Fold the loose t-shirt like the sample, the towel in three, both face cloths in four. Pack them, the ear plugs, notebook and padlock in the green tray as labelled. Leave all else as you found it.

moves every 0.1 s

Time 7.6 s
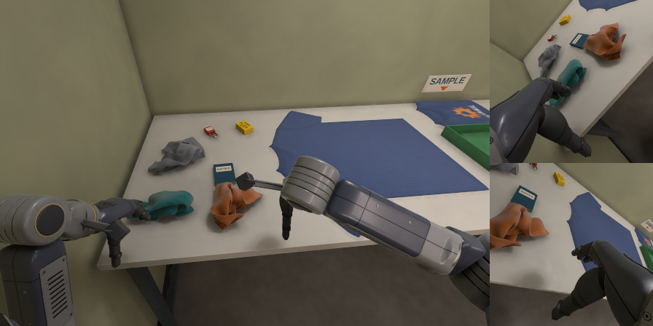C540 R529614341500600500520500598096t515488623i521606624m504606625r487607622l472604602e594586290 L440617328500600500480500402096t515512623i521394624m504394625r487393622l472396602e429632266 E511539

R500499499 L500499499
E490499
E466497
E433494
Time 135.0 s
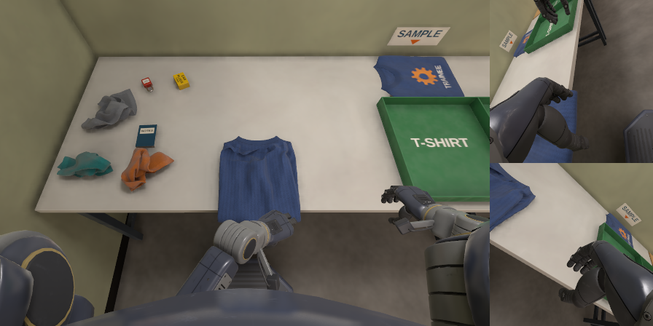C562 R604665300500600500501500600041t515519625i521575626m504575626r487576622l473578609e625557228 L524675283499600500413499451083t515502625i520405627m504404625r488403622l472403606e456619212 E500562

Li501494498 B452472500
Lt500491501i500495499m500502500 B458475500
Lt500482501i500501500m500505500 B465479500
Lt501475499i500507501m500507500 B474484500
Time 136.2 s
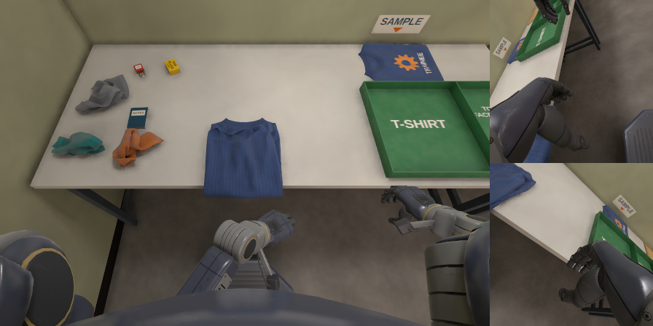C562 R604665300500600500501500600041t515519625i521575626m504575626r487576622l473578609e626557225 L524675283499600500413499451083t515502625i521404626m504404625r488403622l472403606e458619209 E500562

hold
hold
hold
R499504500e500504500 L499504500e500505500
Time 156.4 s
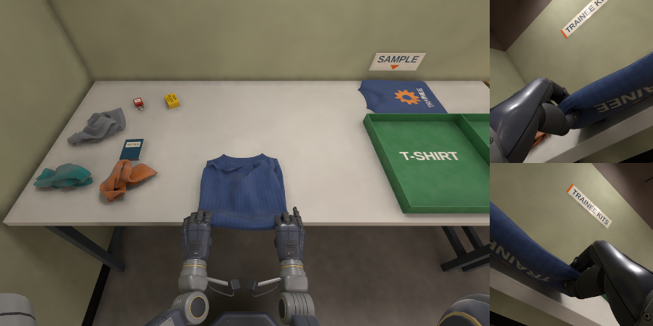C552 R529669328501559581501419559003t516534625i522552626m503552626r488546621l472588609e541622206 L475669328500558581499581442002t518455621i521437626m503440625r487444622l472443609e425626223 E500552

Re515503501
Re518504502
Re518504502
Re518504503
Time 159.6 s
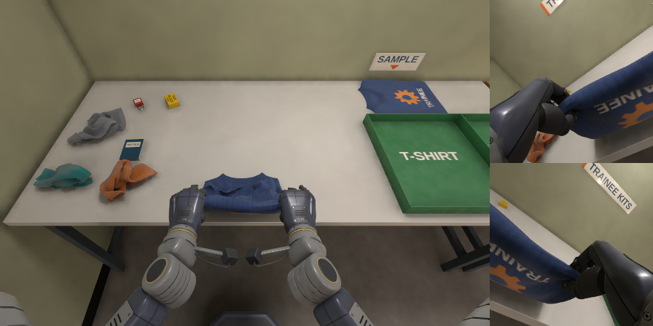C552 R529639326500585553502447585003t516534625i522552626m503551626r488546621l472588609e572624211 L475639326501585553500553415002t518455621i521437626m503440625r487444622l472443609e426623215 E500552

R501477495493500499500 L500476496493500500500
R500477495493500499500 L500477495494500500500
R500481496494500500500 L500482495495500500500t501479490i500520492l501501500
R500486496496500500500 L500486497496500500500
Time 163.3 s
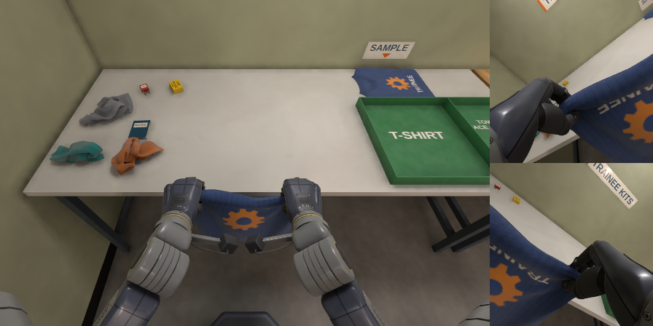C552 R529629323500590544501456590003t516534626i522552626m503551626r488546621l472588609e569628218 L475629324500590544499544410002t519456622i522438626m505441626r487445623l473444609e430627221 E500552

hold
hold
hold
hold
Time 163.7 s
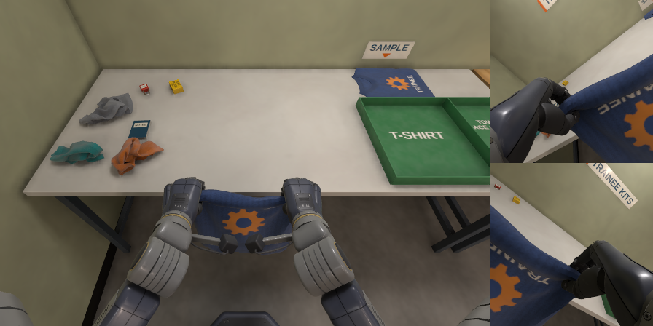C552 R529629323500590544501456590003t516534626i522552626m503551626r488546621l472588609e569628218 L475629324500590544499544410002t519456622i522438626m505441626r487445623l473444609e430627221 E500552

hold
hold
hold
hold
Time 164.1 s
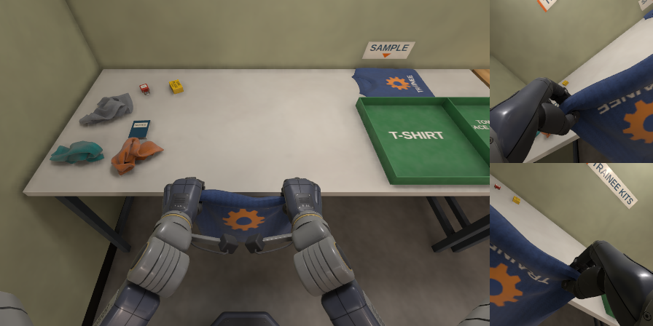C552 R529629323500590544501456590003t516534626i522552626m503551626r488546621l472588609e569628218 L475629324500590544499544410002t519456622i522438626m505441626r487445623l473444609e430627221 E500552

hold
hold
hold
hold
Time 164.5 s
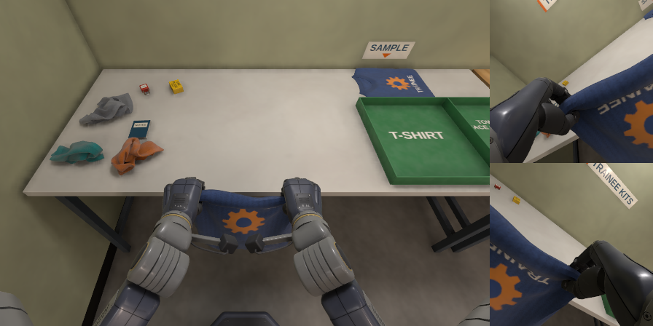C552 R529629323500590544501456590003t516534626i522552626m503551626r488546621l472588609e569628218 L475629324500590544499544410002t519456622i522438626m505441626r487445623l473444609e430627221 E500552

hold
hold
hold
hold
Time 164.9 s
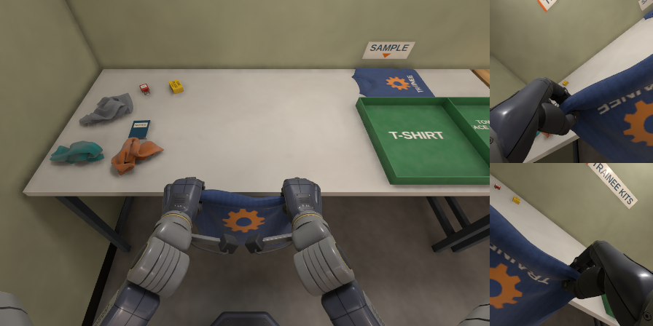C552 R529629323500590544501456590003t516534626i522552626m503551626r488546621l472588609e569628218 L475629324500590544499544410002t519456622i522438626m505441626r487445623l473444609e430627221 E500552

hold
hold
hold
hold
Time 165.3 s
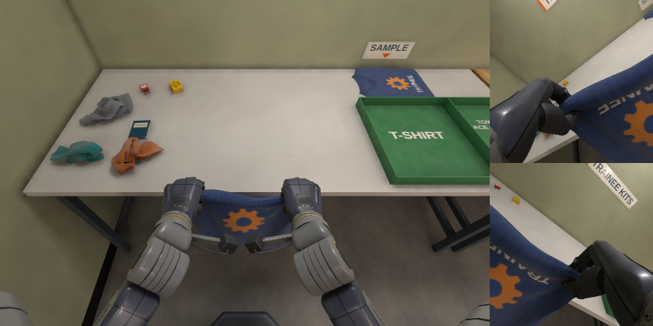C552 R529629323500590544501456590003t516534626i522552626m503551626r488546621l472588609e569628218 L475629324500590544499544410002t519456622i522438626m505441626r487445623l473444609e430627221 E500552

hold
hold
hold
hold
B500496500
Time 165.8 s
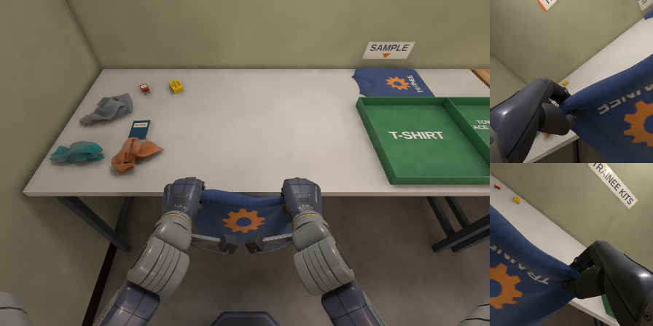C552 R529629323500590544501456590003t516534626i522552626m503551626r488546621l472588609e569628218 L475629324500590544499544410002t519456622i522438626m505441626r487445623l473444609e430627221 E500552

B500490500
B500484500
B501479500
B501473500
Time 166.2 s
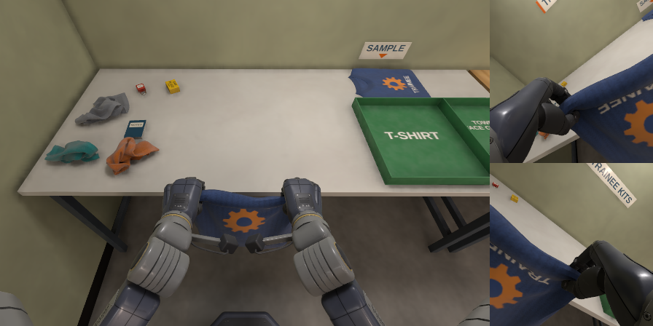C552 R529629323501590544501456590003t516534626i522552626m503551626r488546621l472588609e570628218 L475629324500590544499544410002t519456622i522438626m505441626r487445623l473444609e431627221 E500552

B501467499
B501462499
B501457500
B501453500
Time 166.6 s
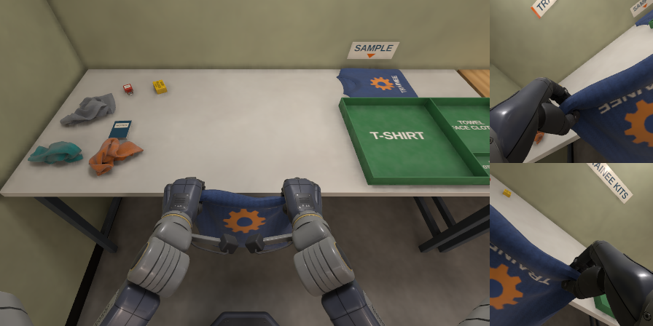C552 R529629323501590544501456590003t516534626i522552626m503551626r488546621l472588609e570628218 L475629324500590544499544410002t519456622i522438626m505441626r487445623l473444609e431627221 E500552

B501449500
B501444499
B502441499
B502438499
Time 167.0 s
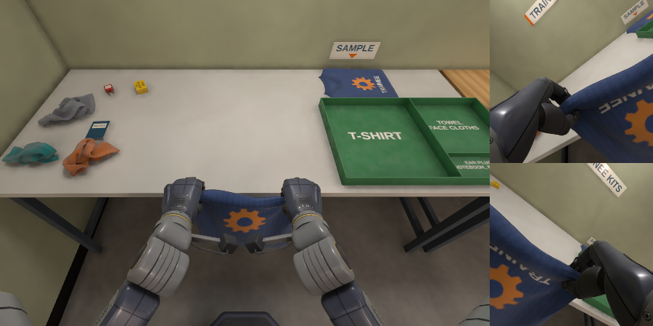C552 R529629323501590544501456590003t516534626i522552626m503551626r488546621l472588609e570628219 L475629324500590544499544410002t519456622i522438626m505441626r487445623l473444609e431627221 E500552

B502435500
B502433500
B502432499
B501430499
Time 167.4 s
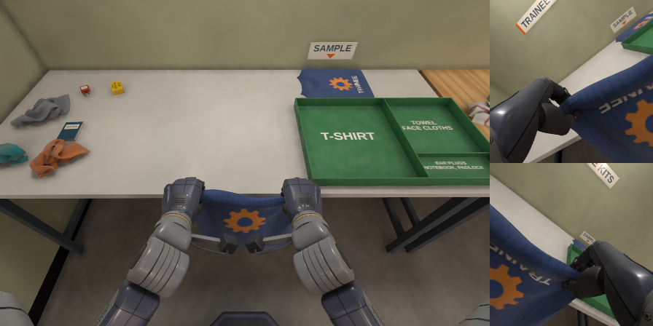C552 R529629323500590544501456590003t516534626i522552626m503551626r488546621l472588609e570628218 L475629324500590544499544410002t519456622i522438626m505441626r487445623l473444609e430627221 E500552

B501429499
B502430500
B502430500
B502431499
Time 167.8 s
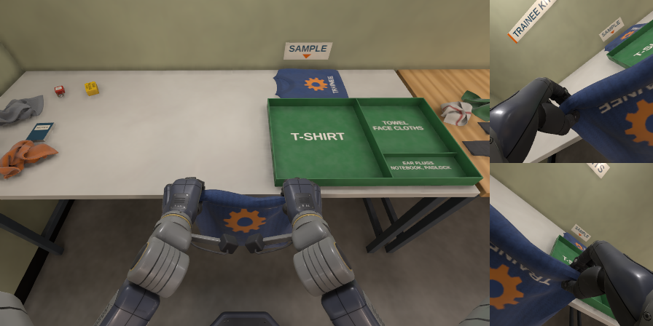C552 R529629323500590544501456590003t516534626i522552626m503551626r488546621l472588609e569628219 L475629324500590544499544410002t519456622i522438626m505441626r487445623l473444609e430627221 E500552

B502432499
B502434499
B502436500
B502439500
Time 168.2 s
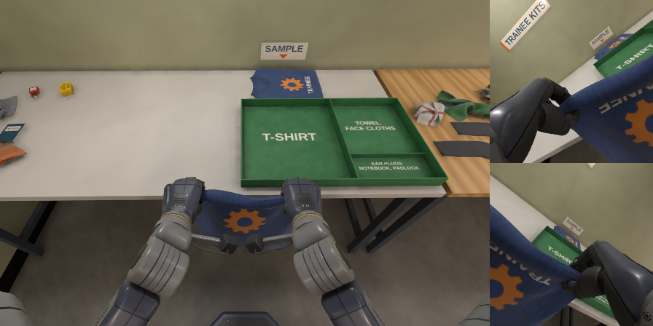C552 R529629323500590544501456590003t516534626i522552626m503551626r488546621l472588609e569628218 L475629324500590544499544410002t519456622i522438626m505441626r487445623l473444609e430627221 E500552

B501442499
B501446499
B501450500
B501454500
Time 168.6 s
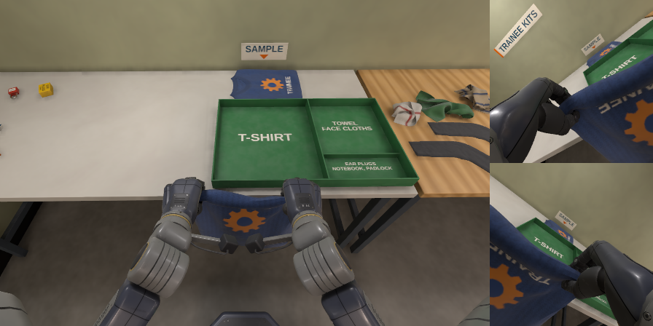C552 R529629323500590544501456590003t516534626i522552626m503551626r488546621l472588609e569628218 L475629324500590544499544410002t519456622i522438626m505441626r487445623l473444609e430627221 E500552

B501459499
B501464499
B501469500
B501475500
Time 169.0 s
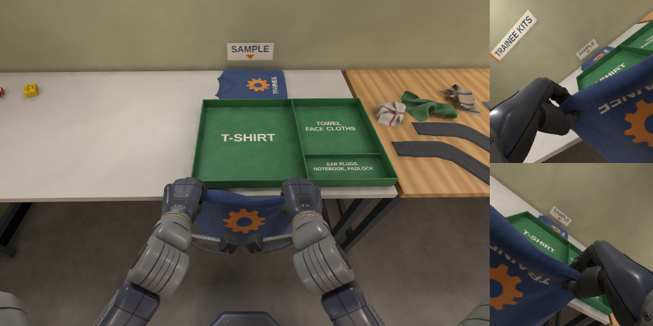C552 R529629323500590544501456590003t516534626i522552626m503551626r488546621l472588609e569628218 L475629324500590544499544410002t519456622i522438626m505441626r487445623l473444609e430627221 E500552

B501481500
B500486500
B500492500
hold
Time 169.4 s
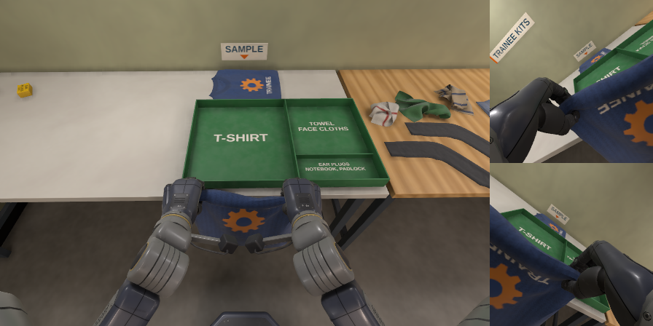C552 R529629323500590544501456590003t516534626i522552626m503551626r488546621l472588609e569628218 L475629324500590544499544410002t519456622i522438626m505441626r487445623l473444609e430627221 E500552

hold
hold
hold
hold
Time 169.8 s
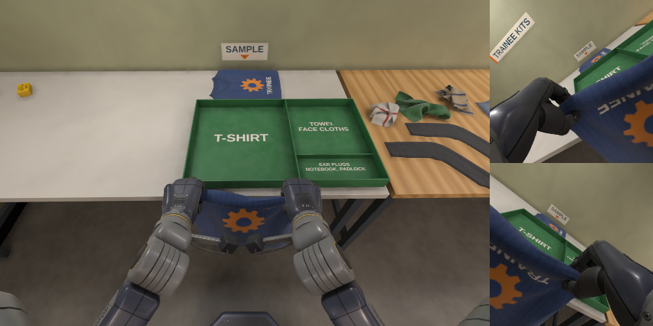C552 R529629323500590544501456590003t516534626i522552626m503551626r488546621l472588609e570628218 L475629324500590544499544410002t519456622i522438626m505441626r487445623l473444609e431627221 E500552

hold
hold
hold
hold
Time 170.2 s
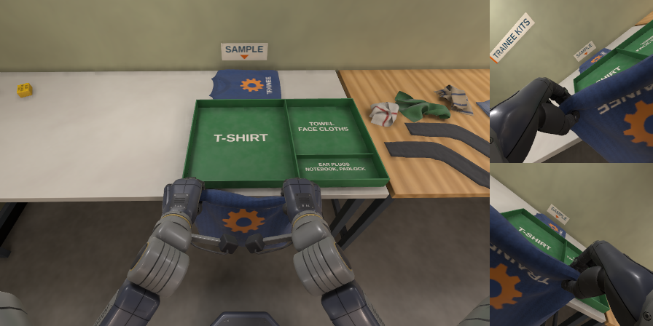C552 R529629323500590544501456590003t516534626i522552626m503551626r488546621l472588609e569628218 L475629324500590544499544410002t519456622i522438626m505441626r487445623l473444609e430627221 E500552

hold
hold
hold
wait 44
Le495500504
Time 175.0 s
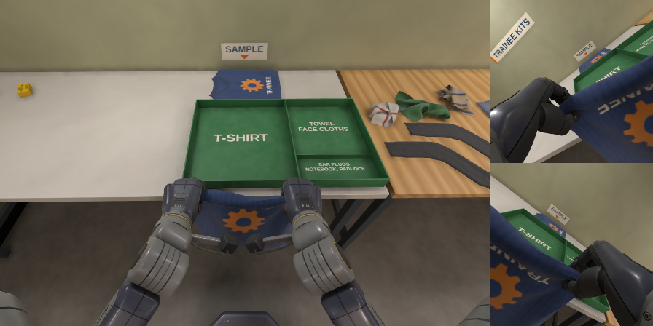C552 R529629323500590544501456590003t516534626i522552626m503551626r488546621l472588609e569628218 L475629324500590544499544410002t519456622i522438626m505441626r487445623l473444609e430627221 E500552

Le489499508
Le486499511
Le485498512
Le485498513
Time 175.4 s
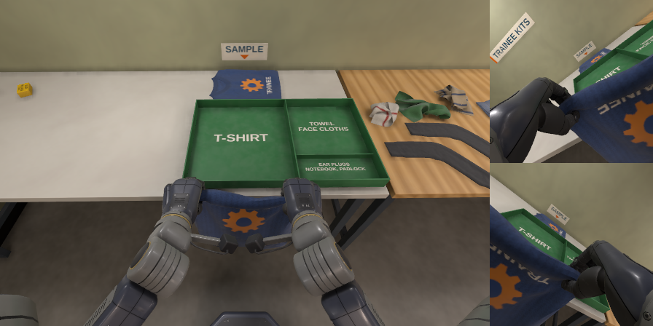C552 R529629323500590544501456590003t516534626i522552626m503551626r488546621l472588609e569628218 L475629324500590544499544410002t519456622i522438626m505441626r487445623l473444609e425627225 E500552

Le484497513
Le484497514
Le484496515
Le483495517
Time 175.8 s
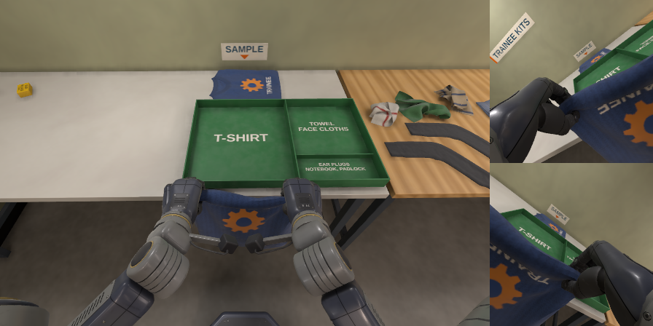C552 R529629323500590544501456590003t516534626i522552626m503551626r488546621l472588609e569628218 L475629324500590544499544410002t519456622i522438626m505441626r487445623l473444609e418625231 E500552

Le483494518
L500500499e483493520
Le482492522
Le482490523
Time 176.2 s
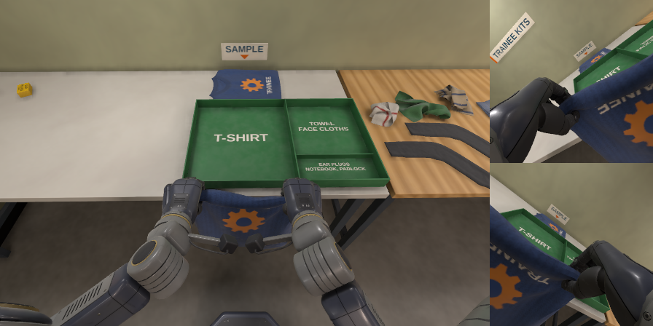C552 R529629323500590544501456590003t516534626i522552626m503551626r488546621l472588609e570628218 L475629324500590544499544410002t519456622i522438626m505441626r487445623l473444609e410622240 E500552

Le483488525
Le483486527
Le484485529
Le487487525
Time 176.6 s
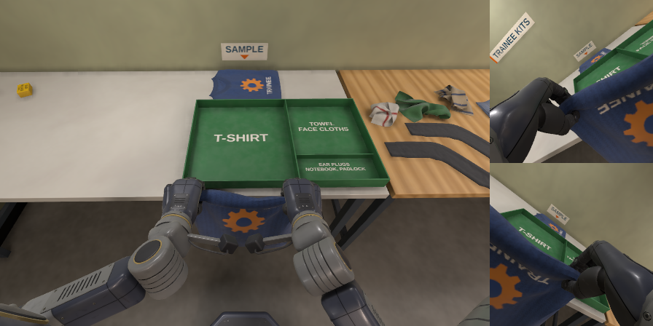C552 R529629323500590544501456590003t516534626i522552626m503551626r488546621l472588609e570628218 L475629324500590544499544410002t519456622i522438626m505441626r487445623l473444609e403616252 E500552

hold
hold
hold
hold
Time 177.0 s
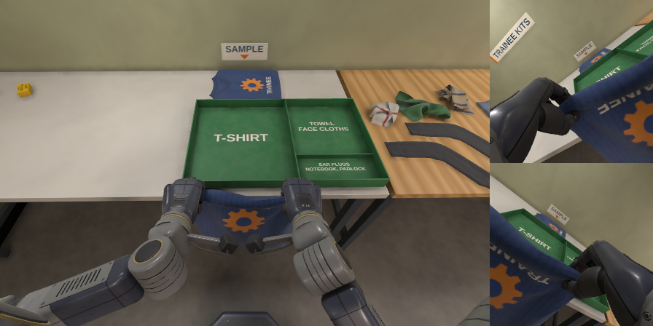C552 R529629323500590544501456590003t516534626i522552626m503551626r488546621l472588609e570628218 L475629324500590544499544410002t519456622i522438626m505441626r487445623l473444609e401614255 E500552

Re504499502
Re509500506
Re512500509
Re513500510
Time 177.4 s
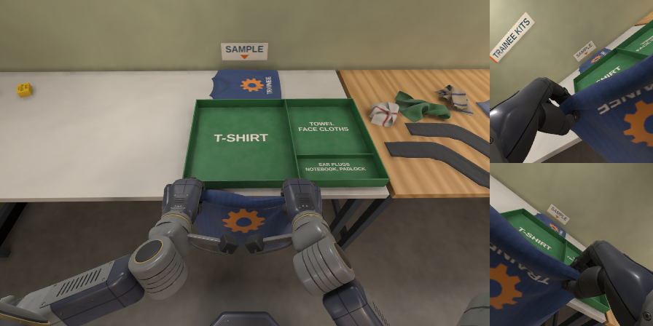C552 R529629323500590544501456590003t516534626i522552626m503551626r488546621l472588609e573628221 L475629324500590544499544410002t519456622i522438626m505441626r487445623l473444609e401614255 E500552

Re513500511
Re513500511
Re513499511
Re513498512
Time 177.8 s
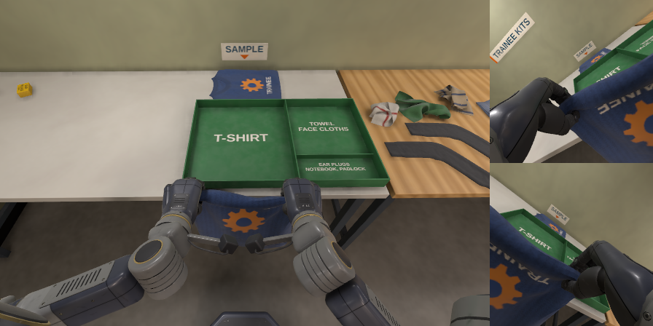C552 R529629323500590544501456590003t516534626i522552626m503551626r488546621l472588609e579628225 L475629324500590544499544410002t519456622i522438626m505441626r487445623l473444609e401614255 E500552

Re513498512
Re513498513
Re514497514
Re515496516
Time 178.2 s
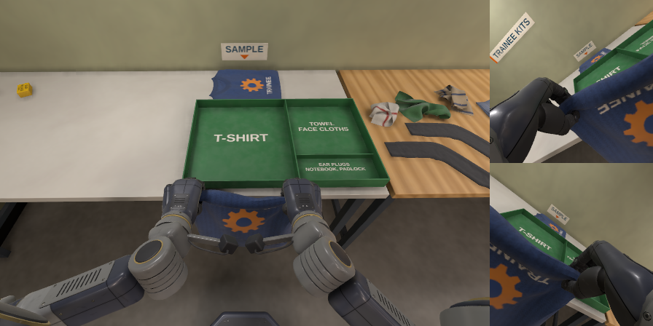C552 R529629323500590544501456590003t516534626i522552626m503551626r488546621l472588609e585626231 L475629324500590544499544410002t519456622i522438626m505441626r487445623l473444609e401614255 E500552

Re515495517
Re515495518
Re516494520
Re516492522
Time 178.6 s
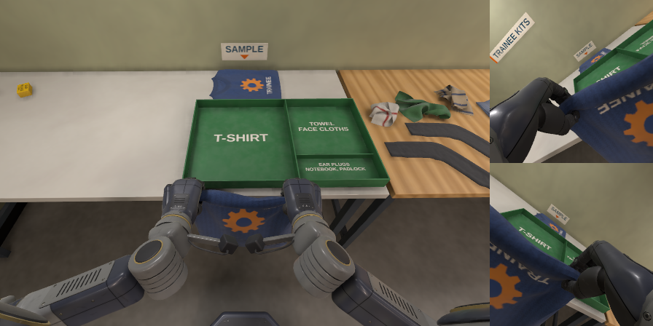C552 R529629323500590544501456590003t516534626i522552626m503551626r488546621l472588609e592624239 L475629324500590544499544410002t519456622i522438626m505441626r487445623l473444609e401614255 E500552

Re516490523
Re516489525
Re515489525
hold
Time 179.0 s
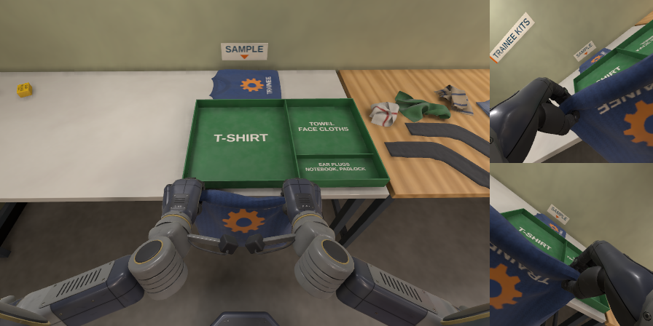C552 R529629323500590544501456590003t516534626i522552626m503551626r488546621l472588609e599619250 L475629323500590544499544410002t519456622i522438626m505441626r487445623l473444609e401614255 E500552

hold
hold
hold
hold
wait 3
